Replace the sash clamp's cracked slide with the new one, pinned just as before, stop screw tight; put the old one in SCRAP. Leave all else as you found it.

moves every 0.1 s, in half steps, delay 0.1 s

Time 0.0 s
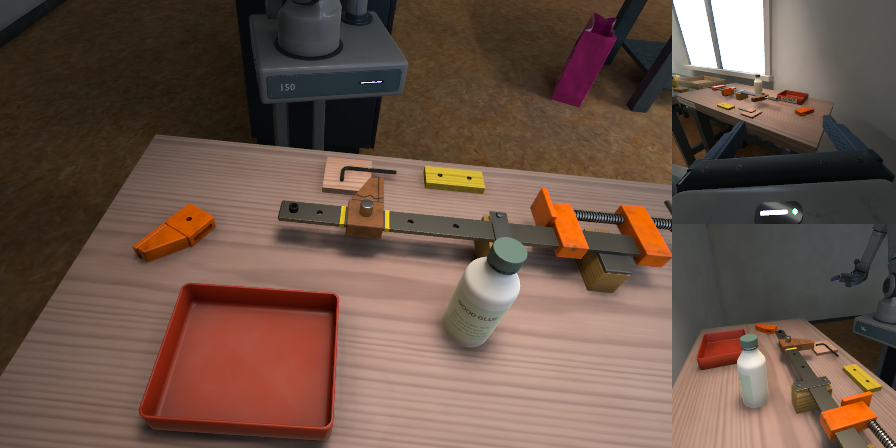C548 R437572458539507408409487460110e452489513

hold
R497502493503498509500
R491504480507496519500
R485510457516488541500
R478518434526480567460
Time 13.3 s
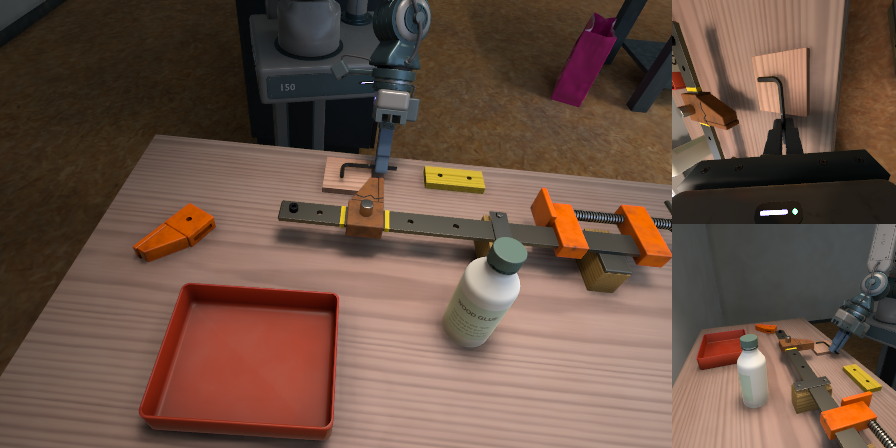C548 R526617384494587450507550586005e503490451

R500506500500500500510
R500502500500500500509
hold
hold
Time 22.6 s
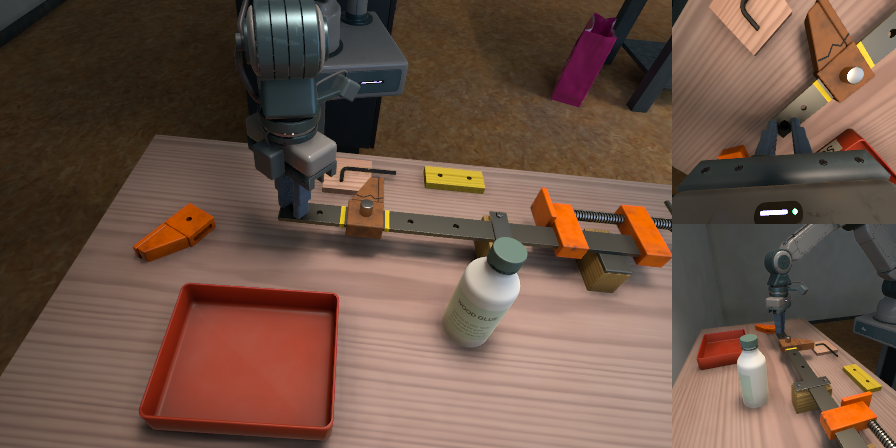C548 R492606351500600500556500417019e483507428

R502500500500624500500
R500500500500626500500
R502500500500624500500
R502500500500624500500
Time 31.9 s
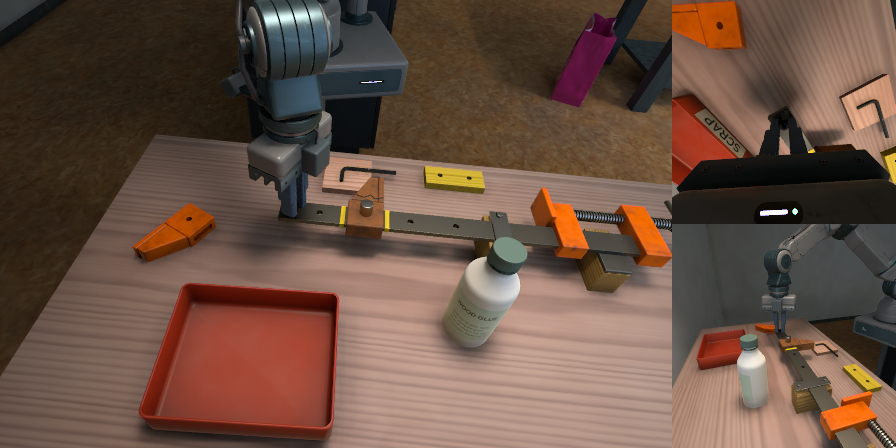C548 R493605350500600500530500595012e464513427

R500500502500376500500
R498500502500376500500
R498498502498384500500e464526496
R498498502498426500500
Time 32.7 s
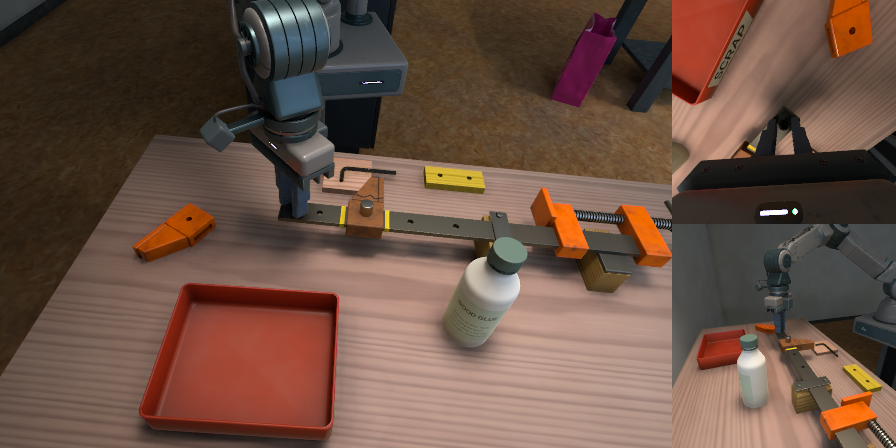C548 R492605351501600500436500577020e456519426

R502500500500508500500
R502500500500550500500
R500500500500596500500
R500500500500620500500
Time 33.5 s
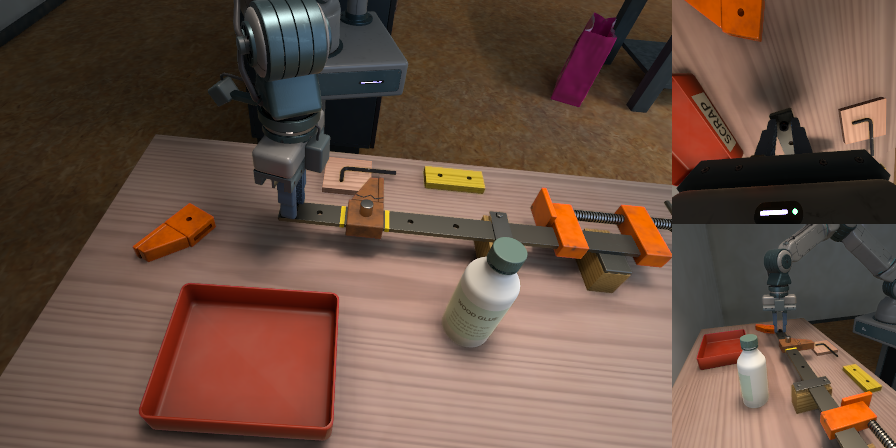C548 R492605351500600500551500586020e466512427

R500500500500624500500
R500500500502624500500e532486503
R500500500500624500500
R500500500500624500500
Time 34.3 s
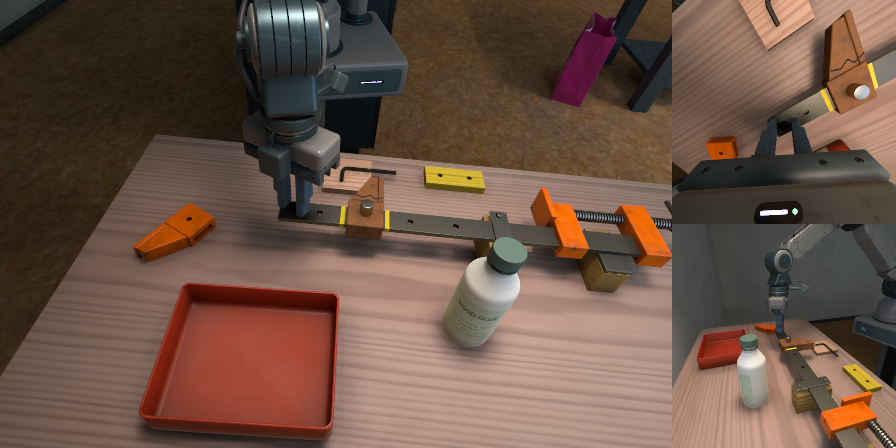C548 R492605351501600500580499440020e479507429

R500500500500624500500
R498500500500624500500
R502500500500624500500
R502500500500624498500
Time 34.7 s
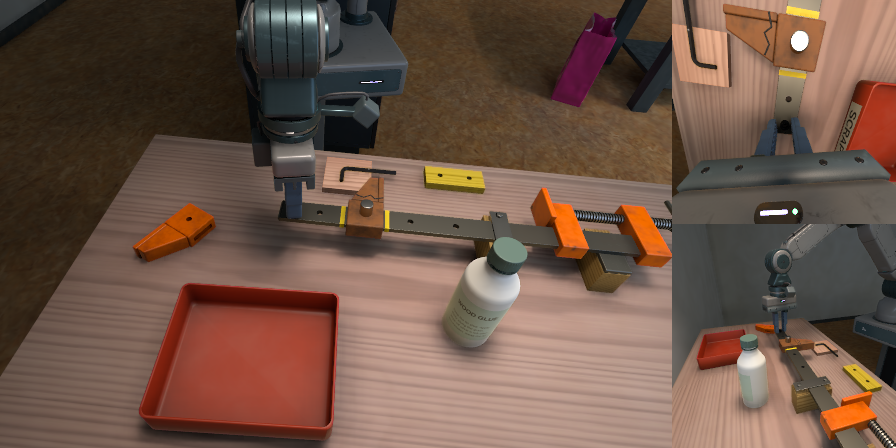C548 R492605351500600500503500400020e486506429

R500500502500624500500
R500500502500624500500e530500501
R502500500502616500500
R500500500500574500500
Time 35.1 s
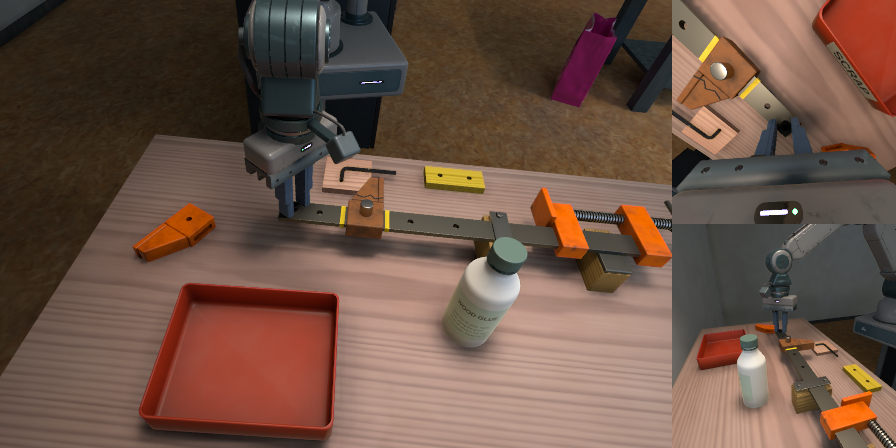C548 R493605351500600500418501443020e495506429

R500500500500530500500
hold
R498500500
hold
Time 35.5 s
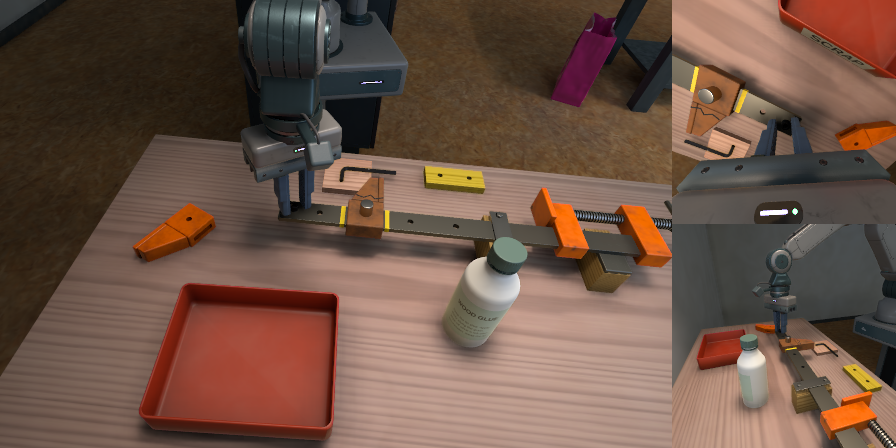C548 R493605351501600500411501454020e496506429

hold
R500500500500500500489
hold
hold
hold
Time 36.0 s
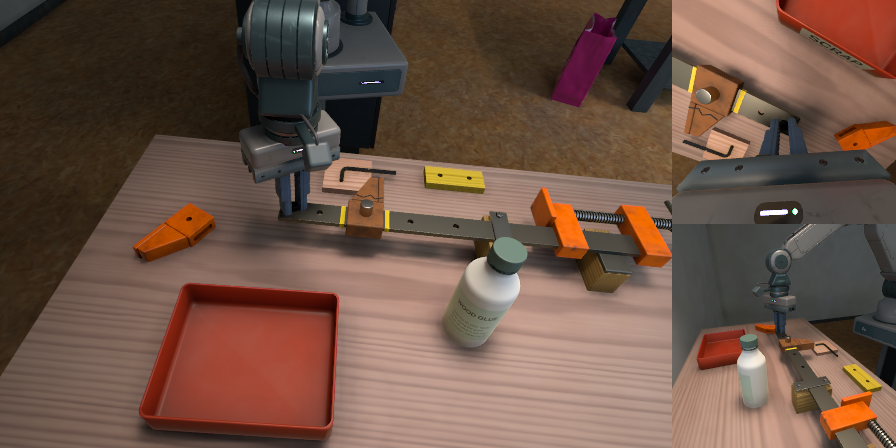C548 R492605351500600500411500454012e496506429

R502500500500472500497
R502500500500424500497
R502500500500388500497
R502500502500376500497
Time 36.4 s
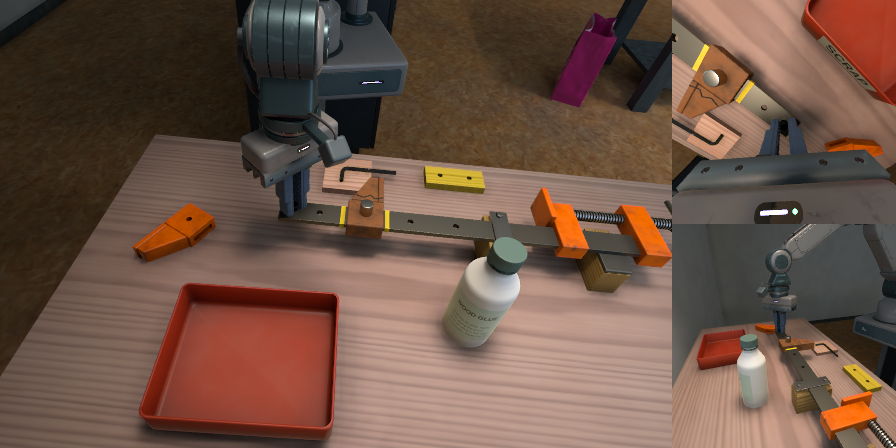C548 R492605351500600500432500427012e494506429

R502500502500376500497
R502498502500376500497e458502499
R502498502500374500497
R502498502500374498504
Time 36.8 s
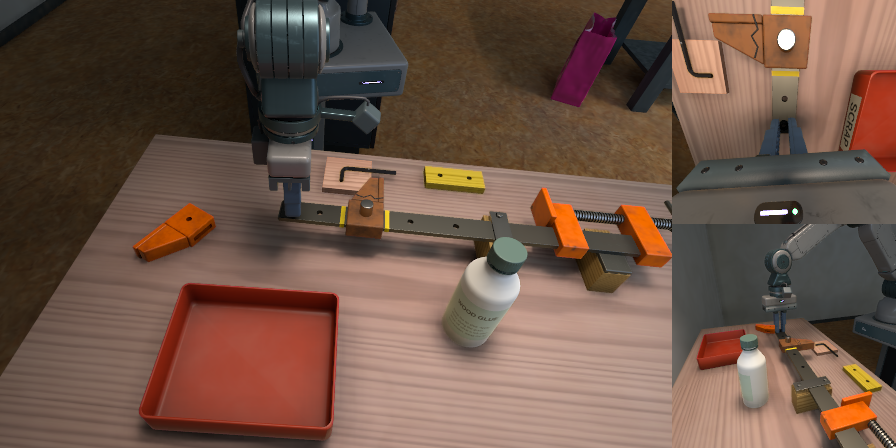C548 R492605351500600500514500401012e487506429

R502498502500374500500
R502498502500374500500
R502498502500374500500
R502498502500376500500e458510497
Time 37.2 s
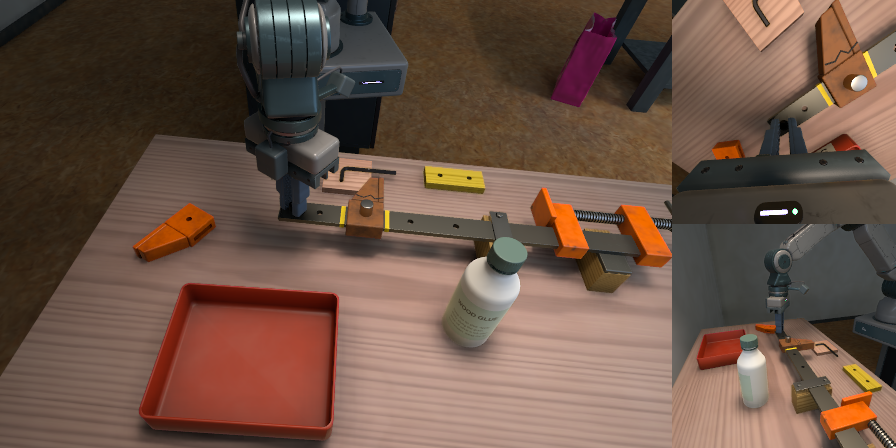C548 R492605350500600500591500459011e478507429

R502498502500376500500
R500498502500374500500
R500498502500374500500
R500498502500376502500
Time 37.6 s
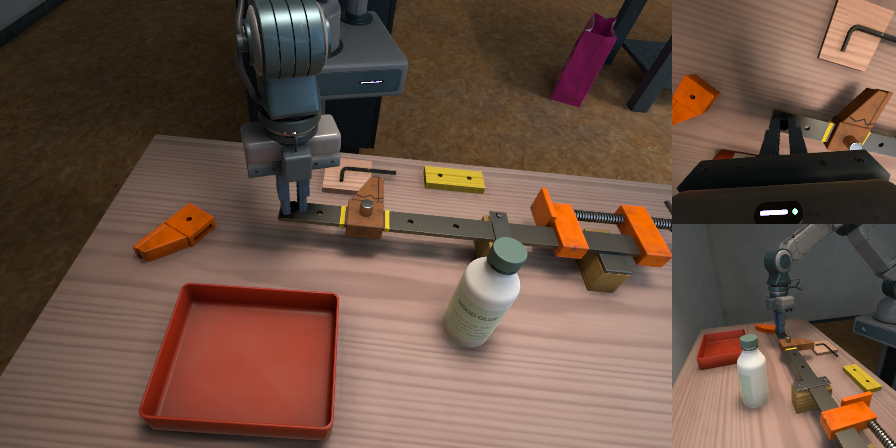C548 R492605350501600500589499546011e470510428

R500498502500376502500e462518498
R500498502500376502500
R500498502500376500500
R500498502500376500500
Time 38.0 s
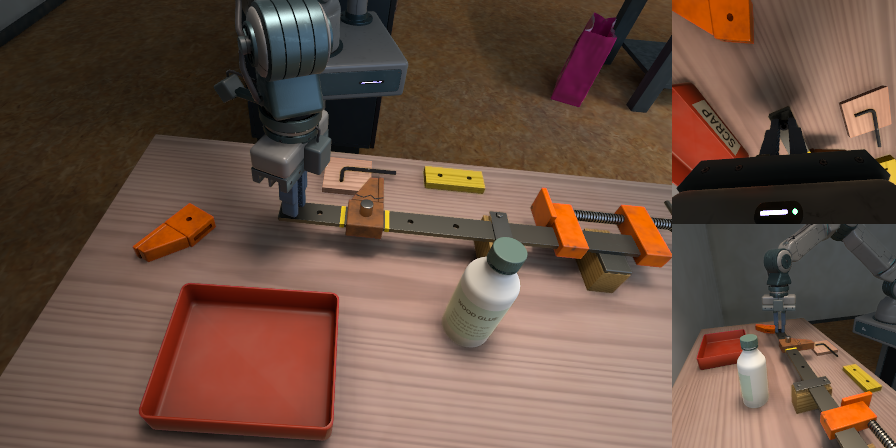C548 R493605350500600500520500598011e463514427

R500498502500376500500
R500498502498376500500e462526496
R500498502498402500500
R498498502500450500500
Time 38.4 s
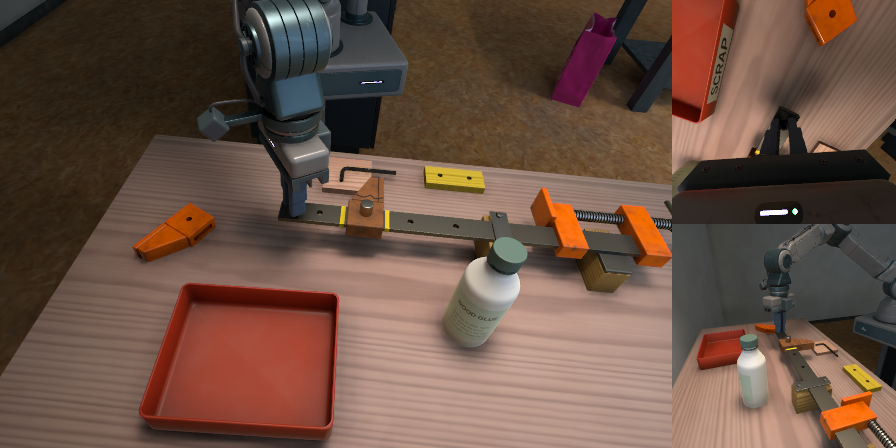C548 R493605351500600500441500581011e456519426

R498498500500486500510
R498498500500498500508
R500500500
hold
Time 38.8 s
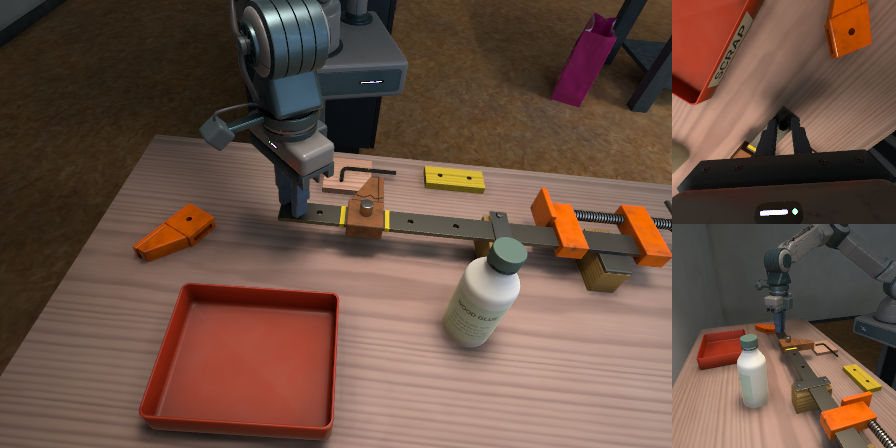C548 R492605351500600500436500576019e456519426

R502500500500528500500
R500500500500576500500
R500500500500610500500
R500500500500622500500e530478505
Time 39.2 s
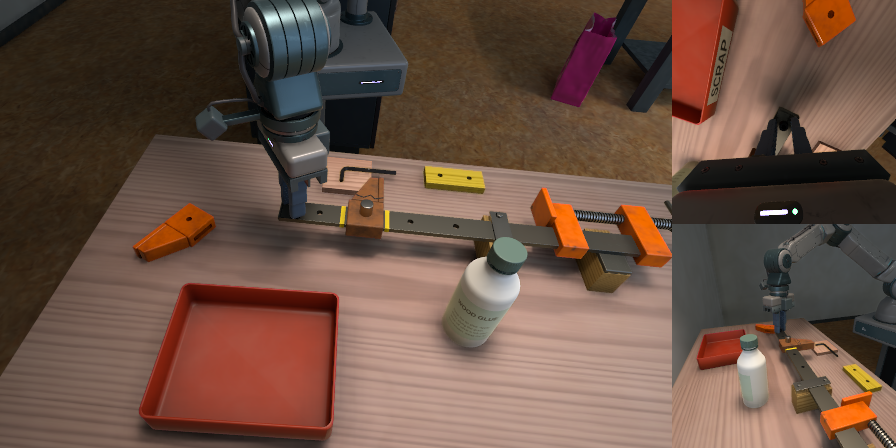C548 R492605351500600500476500597019e460516427

R500500500500624498500
R500500500500624498500
R502500500502624500500
R502498500502624500500
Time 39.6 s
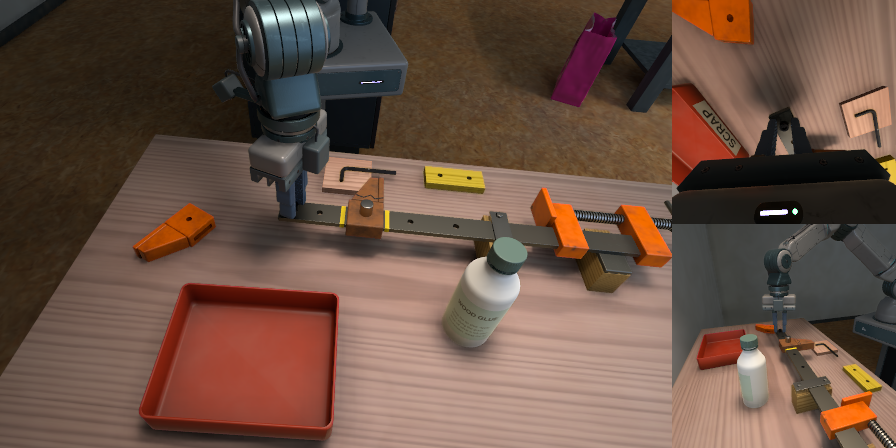C548 R492605351500600500560500580019e467512428

R500498500500626500500e532484503
R498500502500626498500
R500500502500624498500
R502500500502624500500
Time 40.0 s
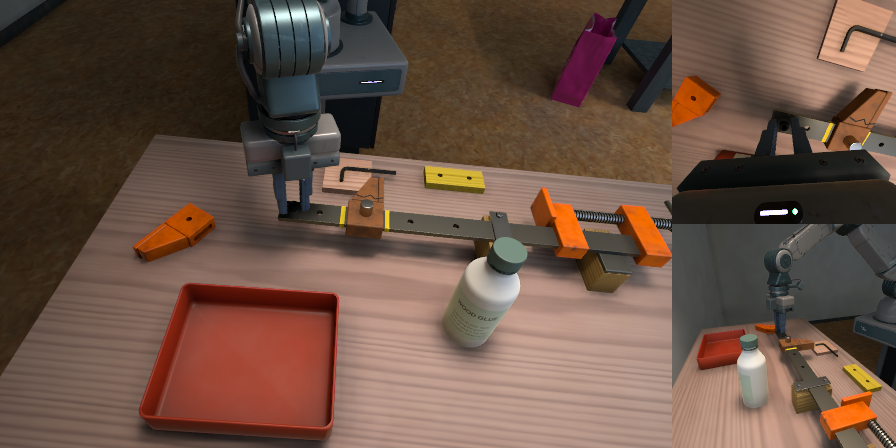C548 R492605351501600500599499513019e472509428

R502500500502624500500
R500500500500624500500
R498500500500624500500
R500500502500624498500e528496500
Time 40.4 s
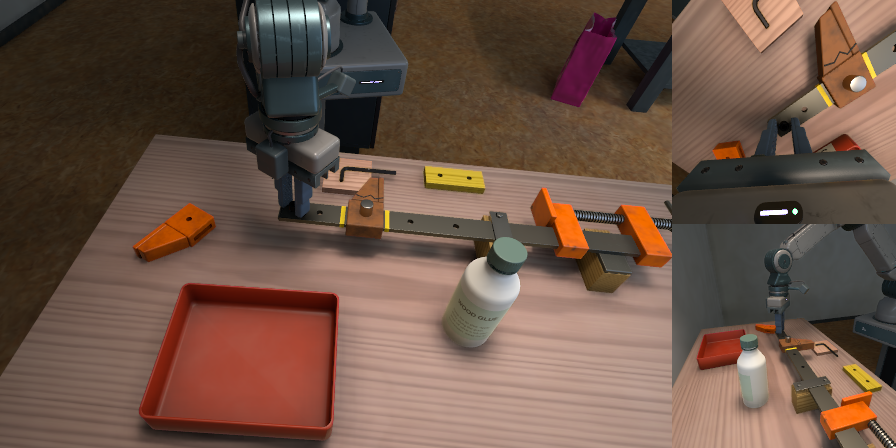C548 R492605351500600500564500423019e482507429

R500500500500624498500
R500500502500624500500
R502500500502624500500
R502500500502624500500
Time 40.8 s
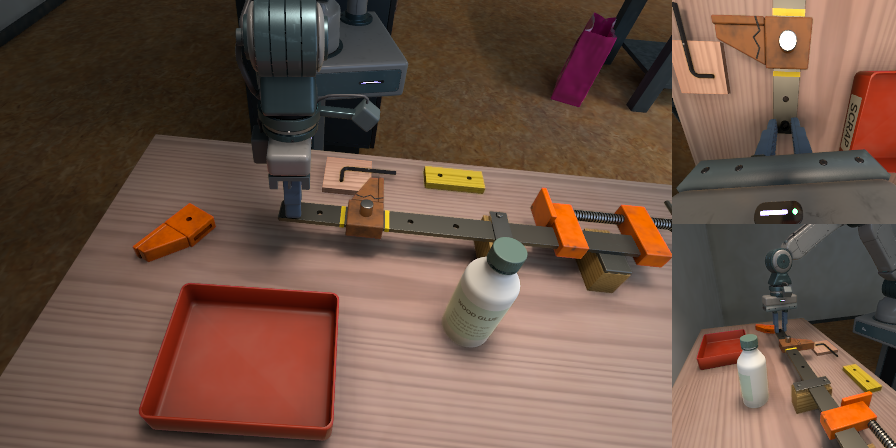C548 R493605351501600500492500400019e487506429

R500500500500624500500e531500499
R500500500500624500500
R500500500500598500500
R500500500500550500500
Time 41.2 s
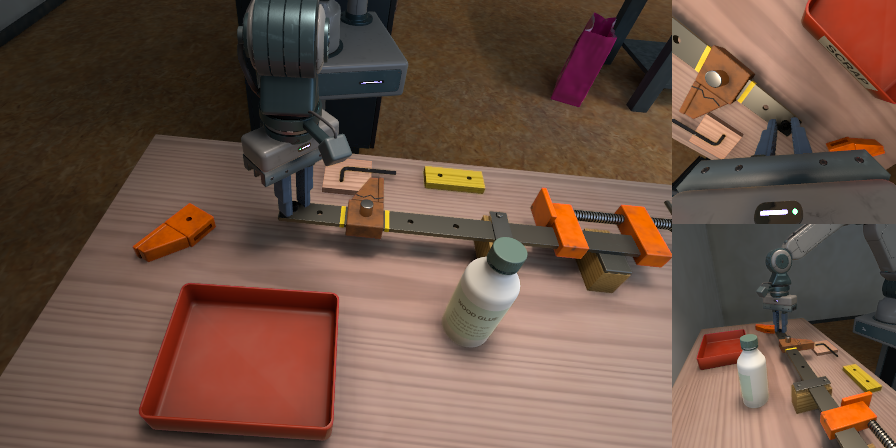C548 R493605351501600500414501448019e496506429

hold
hold
hold
R500500500500500500489
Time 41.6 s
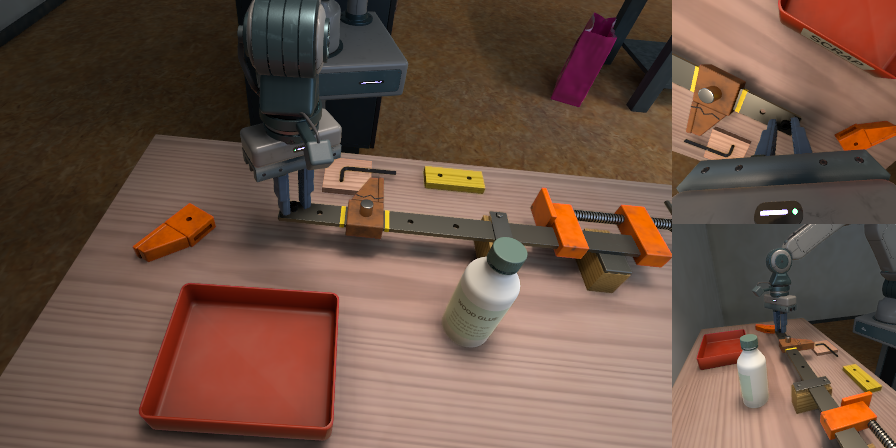C548 R493605351501600500411501454019e496506429

R500500500
hold
hold
R502500502500472500497
R502500502500424500504
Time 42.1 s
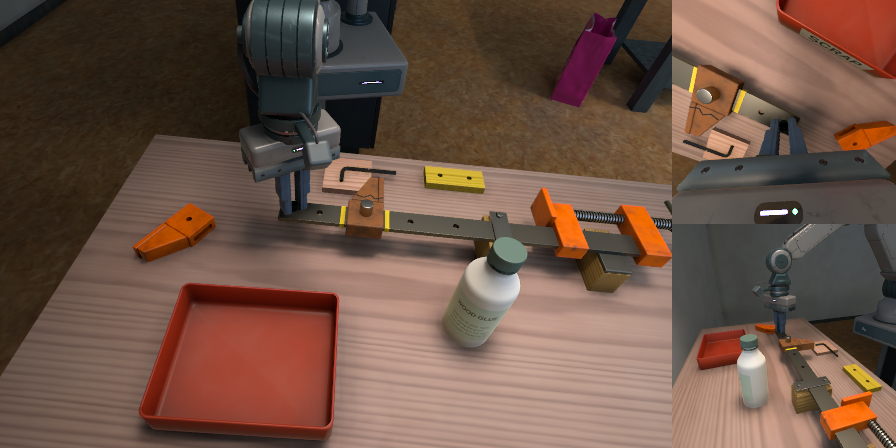C548 R492605351500600500411500454012e496506429

R502500502500390500500
R502500502500376500500
R502500502500374500500e460502500
R502500502500374500500
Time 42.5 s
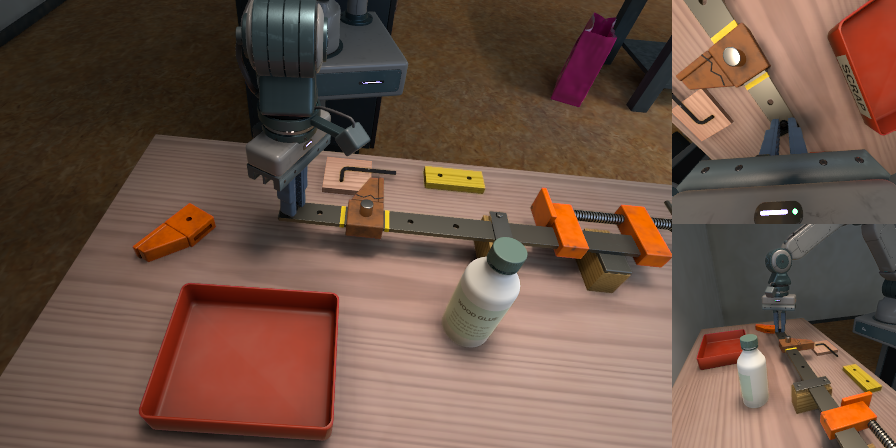C548 R492605351500600500459500409012e491506429

R502500502500374500500
R502500502500374500500
R502500502500374500500
R502500502500372500500e460506498
